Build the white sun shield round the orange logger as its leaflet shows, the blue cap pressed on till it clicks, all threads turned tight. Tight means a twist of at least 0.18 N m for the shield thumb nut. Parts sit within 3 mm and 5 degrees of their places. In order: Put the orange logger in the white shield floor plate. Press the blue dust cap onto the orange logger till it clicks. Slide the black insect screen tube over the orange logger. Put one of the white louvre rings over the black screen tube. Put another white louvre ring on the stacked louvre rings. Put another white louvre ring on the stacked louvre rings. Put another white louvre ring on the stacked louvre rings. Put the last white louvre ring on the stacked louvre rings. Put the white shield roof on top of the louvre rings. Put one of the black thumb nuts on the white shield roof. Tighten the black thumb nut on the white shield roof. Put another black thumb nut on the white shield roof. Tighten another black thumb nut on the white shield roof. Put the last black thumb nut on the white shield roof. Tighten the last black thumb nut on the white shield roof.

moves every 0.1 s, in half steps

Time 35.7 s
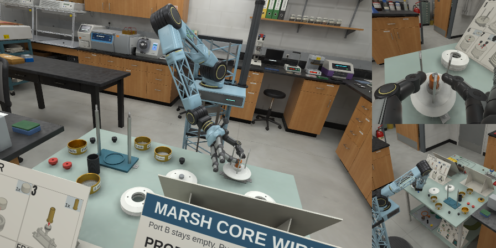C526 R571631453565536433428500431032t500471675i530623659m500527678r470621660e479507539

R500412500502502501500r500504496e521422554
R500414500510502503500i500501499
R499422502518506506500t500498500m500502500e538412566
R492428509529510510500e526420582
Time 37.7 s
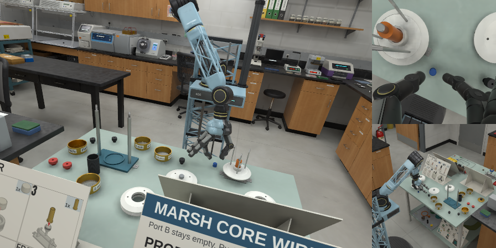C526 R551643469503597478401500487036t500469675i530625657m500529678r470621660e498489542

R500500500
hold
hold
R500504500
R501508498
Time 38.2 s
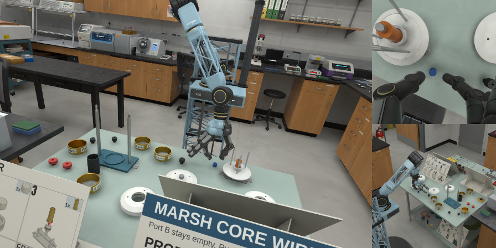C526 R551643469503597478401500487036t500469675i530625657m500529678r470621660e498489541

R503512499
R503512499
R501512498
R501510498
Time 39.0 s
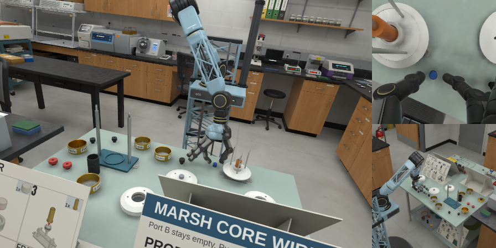C526 R552648468503597478401500486036t500469675i530625657m500529678r470621660e498492538

R501512503
R499512502
R500512500
R500510500
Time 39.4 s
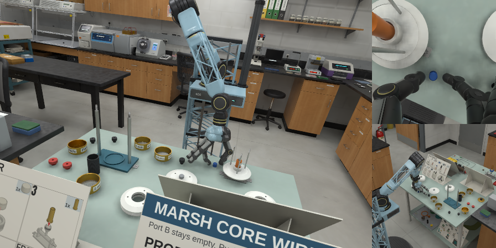C526 R552651468503597478401500486036t500469675i530625657m500529678r470621660e499493536

R500508500
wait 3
Rt500501500m500498500r500504496
Rt500504500m500495500
hold
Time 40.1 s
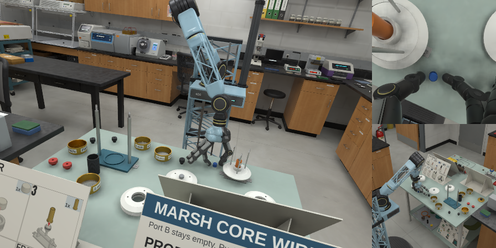C526 R552651468503597478401500487033t500470675i530625657m500527678r470621661e499493536

Rt500504500m500496500r500504496
Rt500504500m500495500
Rt500504500
Rt500504500m500496500
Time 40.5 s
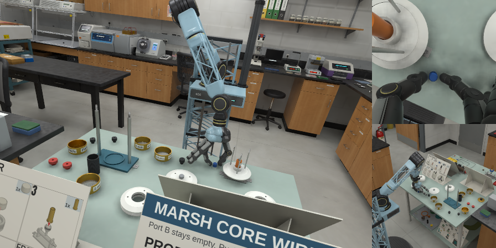C526 R552651468503597478401500487023t500475675i530625657m500521678r470620661e499493536

Rt500504500m500495500
Rt500504500
Rt500504500m500495500
Rt500501500i500499501m500496499r500504496
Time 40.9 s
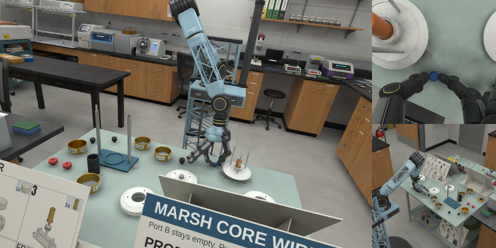C526 R552651468503597478401500487017t500478676i530625657m500518679r470620661e499493536

Rt500504498i500495505m500491496r500501499
Rt500508497i500493506m500486494r500497502
Ri500493506r500494504
Rt500509497i500491507m500486495r500494504
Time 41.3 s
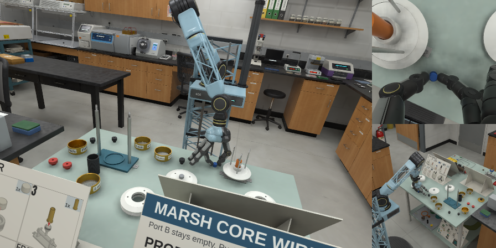C526 R552651468503597478401500487015t500479675i530616665m500517677r470611668e499493536

Ri500493505r500497502
Rt500509497
Ri500498501m500487495r500502499
hold
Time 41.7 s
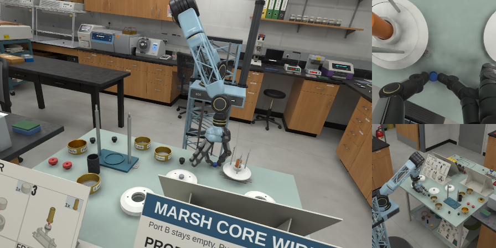C526 R552651468503597478401500487015t500479675i530605672m500517678r470606672e499493536

R500498500
R500482500
R500460500
R502436501
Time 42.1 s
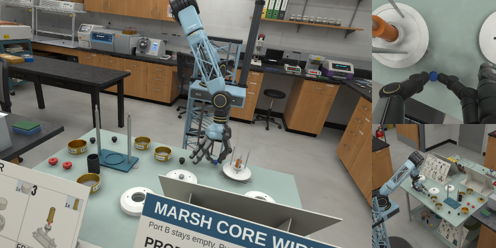C526 R552646468503597478401500487015t500479675i530604673m500517678r470608670e499491538

R502420501
R500406500
R498398499i500504497
R500398500
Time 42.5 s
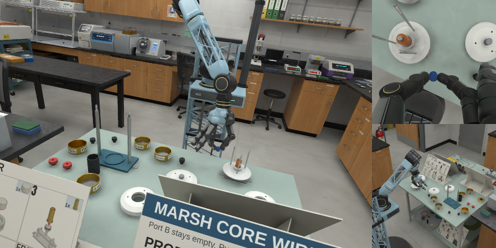C526 R552627468503597477401500487015t500479675i530603674m500517678r470608670e498482550

R500402500
R500414500
R500428500
R501454498
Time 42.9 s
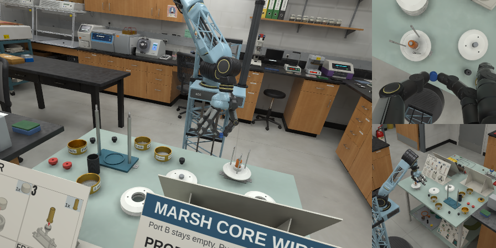C526 R552610468503597477401500487015t500479675i530602674m500517678r470608670e497475561

R499480497
hold
R498500499
hold
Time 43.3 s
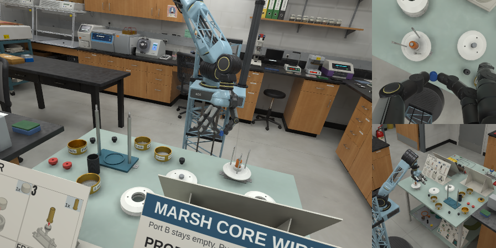C526 R552609468503597478401500487015t500479675i530601674m500517678r470608670e496475563

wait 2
R499500497
R499500486497500501500
R499500467491502499500
R500498444484502500500
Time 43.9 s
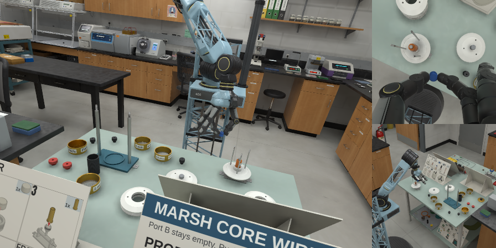C526 R552609466503597476401500487015t500479675i530601674m500517678r470608670e497475561

R503492428479500500500
R507488416477498500500
R514484413472496500500
R519478416470494499500e540488479
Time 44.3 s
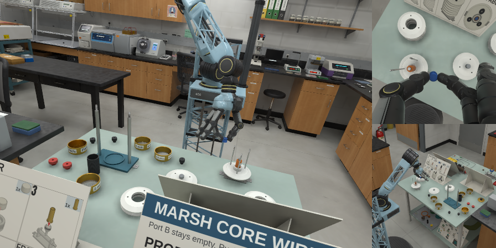C526 R553607449504592461401498486015t500479675i530601674m500517678r470608670e500476556

R526476425470492499500e549482484
R530474434472490497500e554480490
R531476447473488498500e555480493
R531478458478488499500e553478496
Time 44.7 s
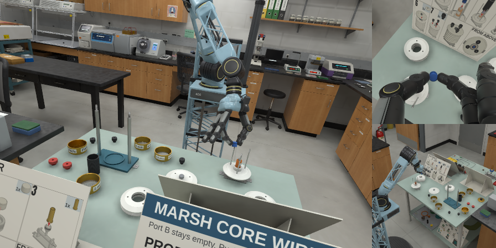C526 R559602435508583445402496480015t500479675i530601674m500517678r470608670e509474553

R527482470482490499500e546482497
R519486479486492496500e537486501
R513490486489494498500
R510492492494496499500
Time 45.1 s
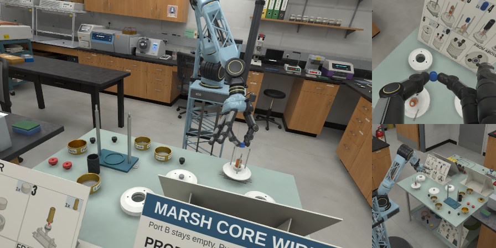C526 R563599430513577438404495474015t500479675i530601674m500517678r470608670e516471553

R509494493496498500500
R505496496
hold
hold
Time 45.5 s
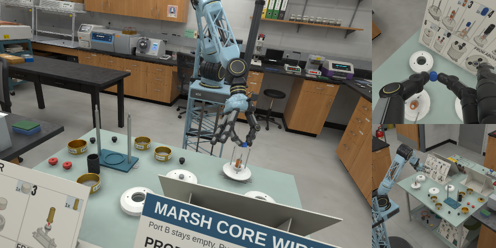C526 R565598429513576437404495473015t500479675i530601674m500517678r470608670e517471553

hold
R500500500498498499500
R504498498e507498500
R510494492497496498500e515496497
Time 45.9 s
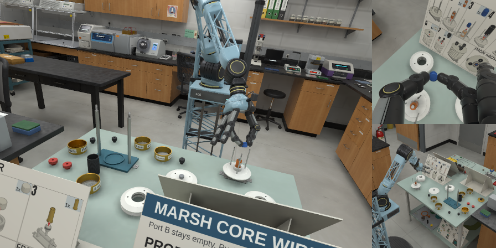C526 R565598429514576436404495473015t500479675i530601674m500517678r470608670e517471553

R520488486495492497500e523494497
R531486483495488497500e528494496
R535484484495484497500e534492494
R541482485495482497500e537490496
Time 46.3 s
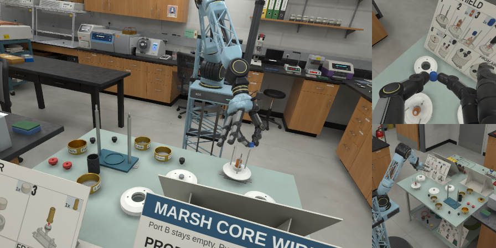C526 R570596426521573435406496465015t500479675i530601674m500517678r470608670e523469552

R542484492496482495500e536490498
R539486497498482496500e533492499
R534488501501482498500e531492499
R526490504503486499500e525494501
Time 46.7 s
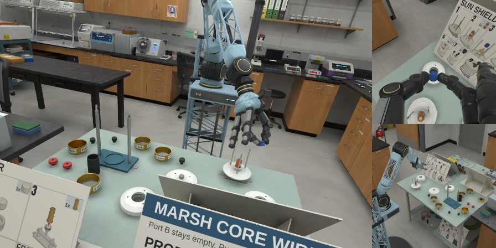C526 R579593425530572437411497454015t500479675i530601674m500517678r470608670e530468551

R518496506503490499500e521496500
R511498504e513498501
R502500501500498500500e504500500
hold
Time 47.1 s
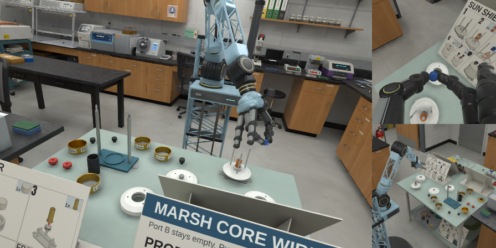C526 R581593425533572439414498450015t500479675i530601674m500517678r470608670e533467552

hold
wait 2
R502500501
R502500501502498501500e507498500
R503500502
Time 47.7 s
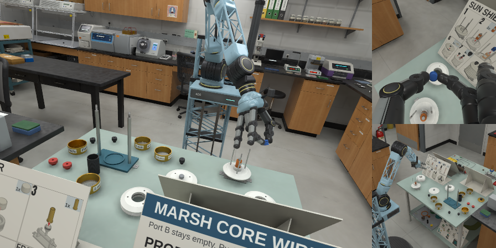C526 R581593426534573440414498449015t500479675i530601674m500517678r470608670e533467552

R503498502502498501500
R503498502503498502500
R505496503503496502500
R509498505505494503500
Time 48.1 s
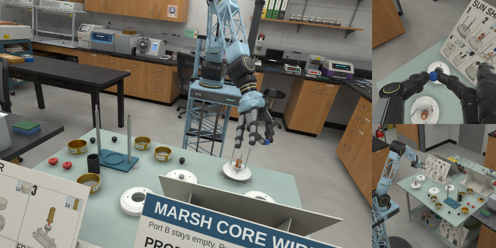C526 R582592426534574442415498447015t500479675i530601674m500517678r470608670e538466552

R506498506505494503500
R509498508507494504500e531494502
R512498512509492505500e531494502
R511496516512490507500e535494504
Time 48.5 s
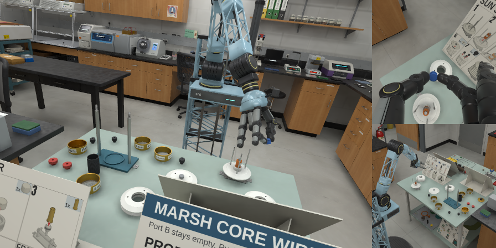C526 R584592428535578447418498443015t500479675i530601674m500517678r470608670e543465552

R511496520513488510500
R510496527516486512500
R506498534518486513500e533494508
R498496538519486516500e524494510
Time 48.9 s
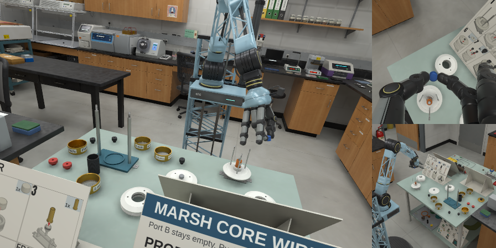C526 R586592433533585459423499436015t500479675i530601674m500517678r470608670e550464554

R486496543520488517500
R477492547522490518500
R467488548522492518500
R458484547520496517500
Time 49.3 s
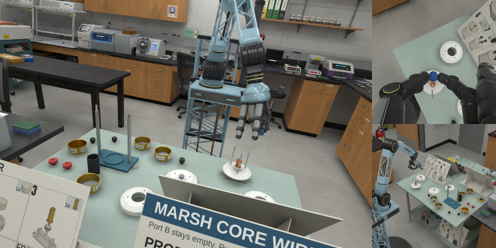C526 R582590443525593473428499430015t500479675i530601674m500517678r470608670e555462558

R455482541517498515500
R462484533514500513500
R470486524511502509500
R482492515508502507500
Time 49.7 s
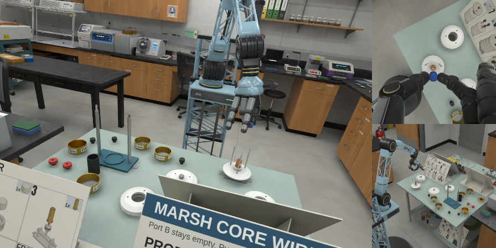C526 R573587450517597482428500430015t500479675i530601674m500517678r470608670e556460561

R490496506
hold
R499500502
hold
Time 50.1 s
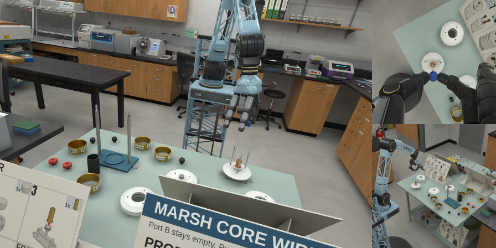C526 R572587451515597484428500431015t500479675i530601674m500517678r470608670e556460562

hold
R500522500
R500546500
R500570500
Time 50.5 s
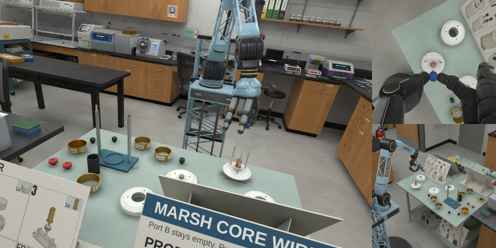C526 R572591451515597484428500431015t500479675i530601674m500517678r470608670e556461560

R500578500
R499578502
R501572503501500498500
R502556501
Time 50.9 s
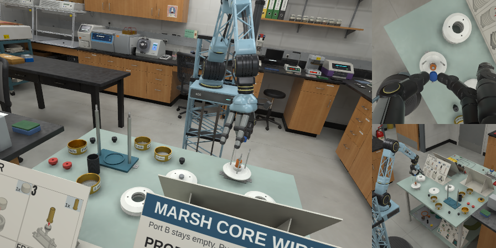C526 R572606451516597484428500430015t500479675i530601674m500517678r470608670e556465551

R500542500
R499522502
R499508502
hold
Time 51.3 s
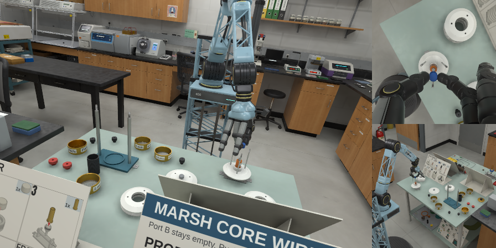C526 R572612451516597484428501430015t500479675i530601674m500517678r470608670e556467548

hold
R501512498499500502500
R501526498
R503538499
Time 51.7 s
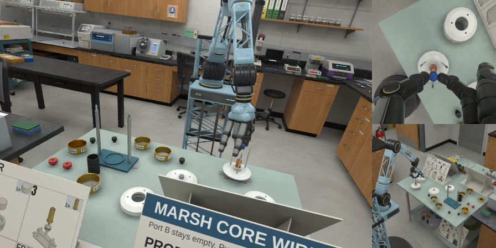C526 R572615451515597484428500430015t500479675i530601674m500517678r470608670e556468547

R501540498
R500540500
R500540500
R499538502
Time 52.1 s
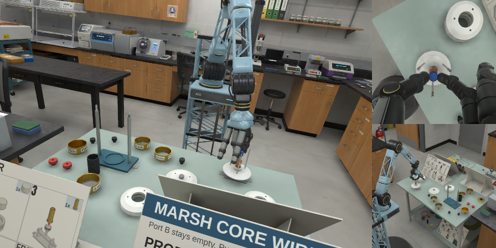C526 R573623451515598484428500430015t500479675i530601674m500517678r470608670e556471542

R500530500
R499524502
R500518500
R498510499t500510497m500488496
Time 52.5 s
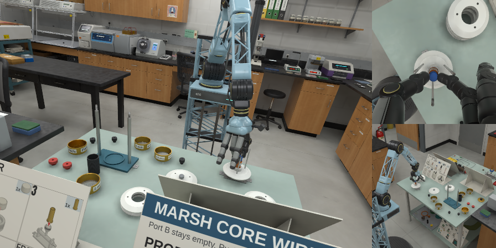C526 R573628451515598484428500430015t500479675i530601674m500517678r470608670e555474538

hold
hold
hold
R499502502t500514494i500508495m500478491r500501499
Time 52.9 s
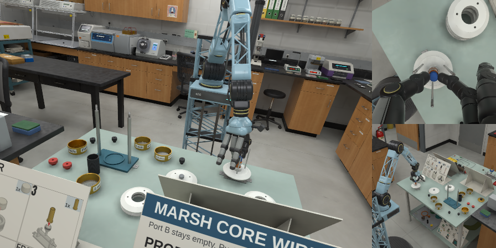C526 R573629451515597484428500430014t500480675i530601674m500517678r470608670e555474538

Rt500521490m500469484
R500504500i500506496m500468484
R500506500t500521490m500467483r500502499
R500506500t500521491
